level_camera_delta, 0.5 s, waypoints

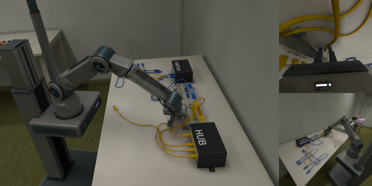R 131 800 1001, 15 83 54, -96 0 27, 20. Base. Camera 816, -4 54 84, 100 8 0

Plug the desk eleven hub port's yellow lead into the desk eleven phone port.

R498498499501500501480 B500500500
